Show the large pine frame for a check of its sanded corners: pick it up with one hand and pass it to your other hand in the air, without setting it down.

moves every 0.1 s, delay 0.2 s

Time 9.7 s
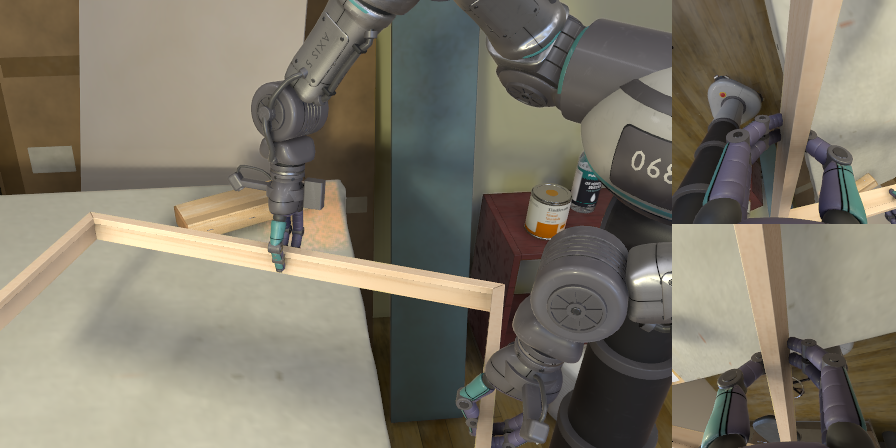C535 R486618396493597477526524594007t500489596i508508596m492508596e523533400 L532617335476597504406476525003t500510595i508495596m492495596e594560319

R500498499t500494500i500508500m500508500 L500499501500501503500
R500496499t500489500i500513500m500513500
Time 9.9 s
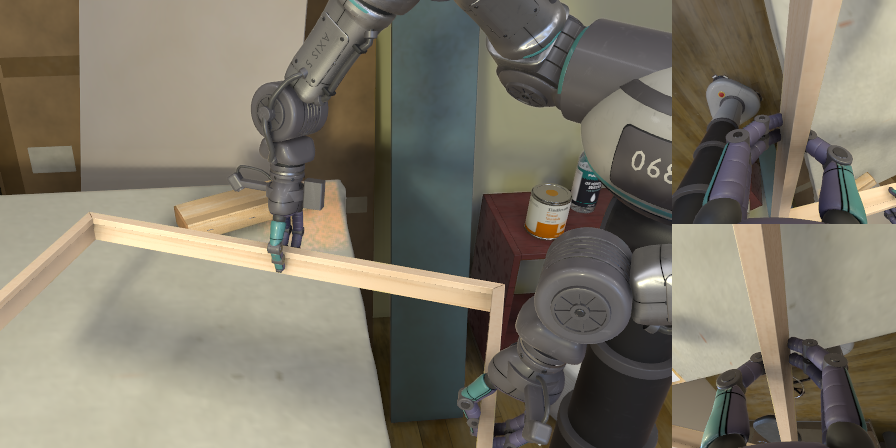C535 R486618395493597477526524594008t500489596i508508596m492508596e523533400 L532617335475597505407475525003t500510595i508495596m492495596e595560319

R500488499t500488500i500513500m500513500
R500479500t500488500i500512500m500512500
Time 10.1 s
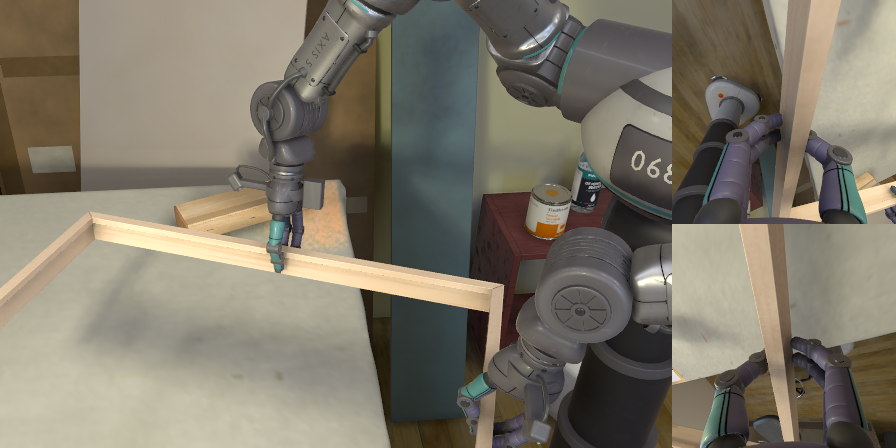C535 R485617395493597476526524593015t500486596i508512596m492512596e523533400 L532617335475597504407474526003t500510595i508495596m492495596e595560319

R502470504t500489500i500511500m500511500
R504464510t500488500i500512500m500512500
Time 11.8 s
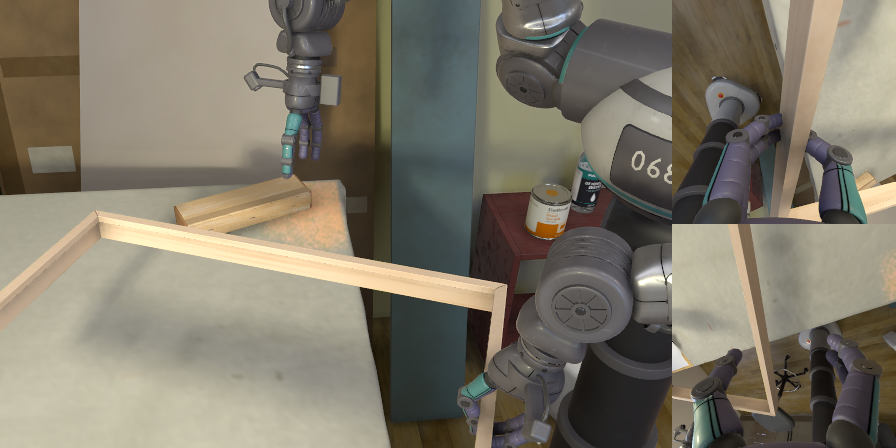C535 R490595412493597476526525593070t500459596i508540597m492540596e535520408 L532617335475597504407475526003t500510595i508495596m492495596e595560319

hold
hold
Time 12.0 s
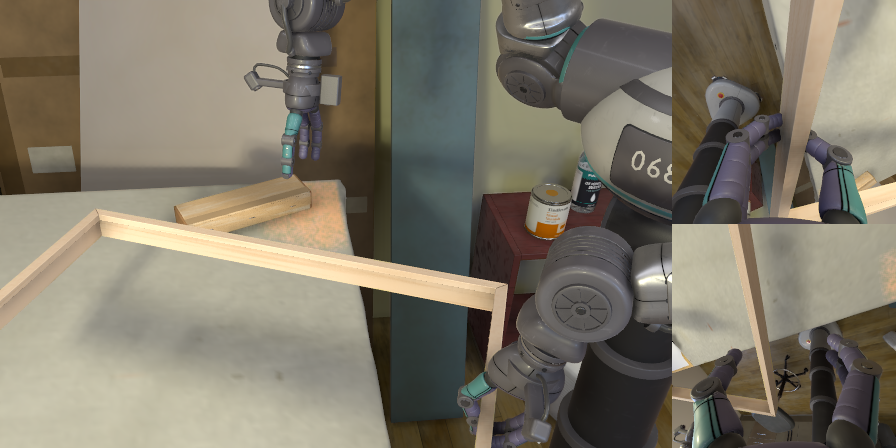C535 R490595412493597476526525593070t500459596i508540597m492540596e535520408 L532617335475597504407475526003t500510595i508495596m492495596e595560319

hold
hold
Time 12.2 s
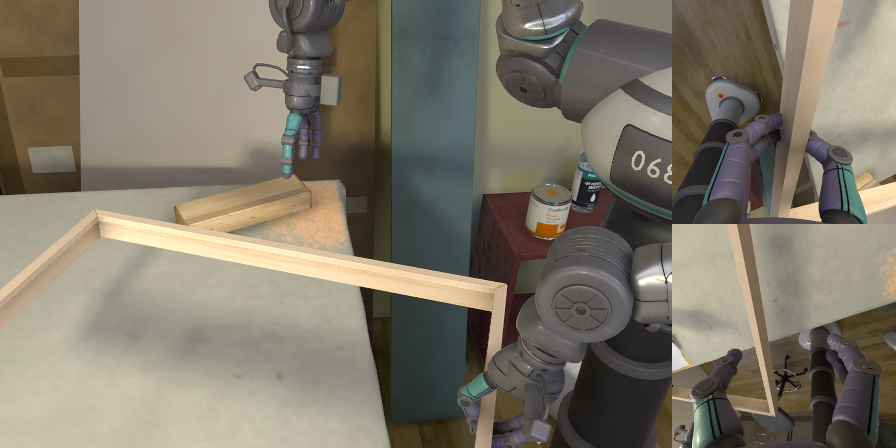C535 R490595412493597476526525593070t500459596i508540597m492540596e535520408 L532617335475597504407475526003t500510595i508495596m492495596e595560319

hold
hold
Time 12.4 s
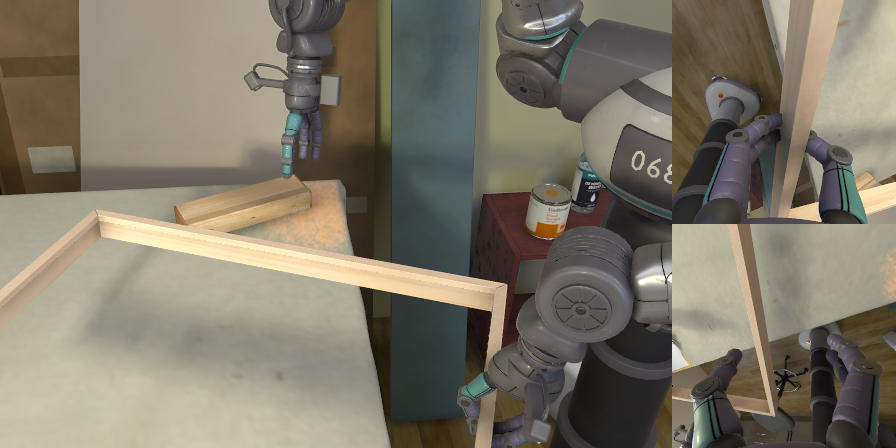C535 R490595412493597476526525593070t500459596i508540597m492540596e535520408 L532617335475597504407475526003t500510595i508495596m492495596e595560319

hold
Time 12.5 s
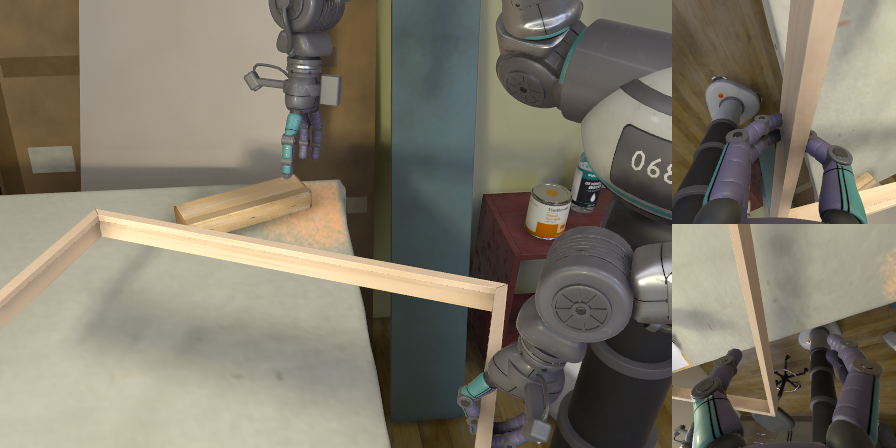C535 R490595412493597476526525593070t500459596i508540597m492540596e535520408 L532617335475597504407475526003t500510595i508495596m492495596e595560319

hold
hold
hold
hold
Lt500471477i500526480m500527479
hold
hold
hold
hold
hold
hold
hold
hold
hold
hold
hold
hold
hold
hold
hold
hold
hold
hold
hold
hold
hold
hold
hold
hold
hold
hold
Lt500471478m500527478
hold
hold
hold
hold
hold
hold
hold
hold
hold
hold
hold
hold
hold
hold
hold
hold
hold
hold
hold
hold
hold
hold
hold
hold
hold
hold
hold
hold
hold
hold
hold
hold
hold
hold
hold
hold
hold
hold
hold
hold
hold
Lt500471479i500527479m500527477
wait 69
done
